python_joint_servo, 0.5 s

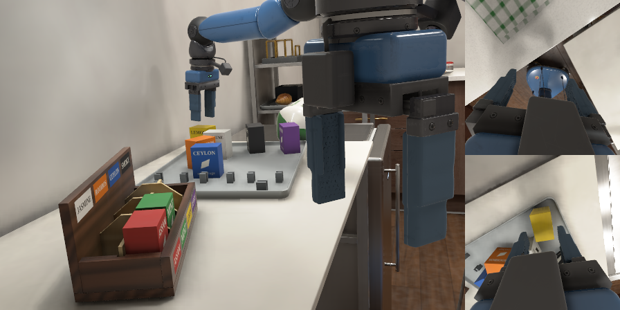R joints 66 45 43 1 -83 -9, 338 -784 111, 6 -9 -99, -84 -54 0, 55. L joints -7 24 91 0 -115 7, 562 156 165, 0 0 -100, 0 -100 0, 94. Torso joints 841. Base. Camera 787 418 287, -39 -89 -23, -91 42 -8
right.servo_j([1.150, 0.794, 0.756, 0.017, -1.449, -0.154])
right.gripper.move(0.055)
left.servo_j([-0.123, 0.420, 1.584, 0.000, -2.004, 0.123])
left.gripper.move(0.094)
torso.move(0.841)
base.move(0.000, 0.000, 0.000)

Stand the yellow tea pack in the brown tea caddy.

right.servo_j([1.149, 0.850, 0.574, 0.015, -1.321, -0.153])
left.servo_j([-0.123, 0.420, 1.583, 0.000, -2.003, 0.123])
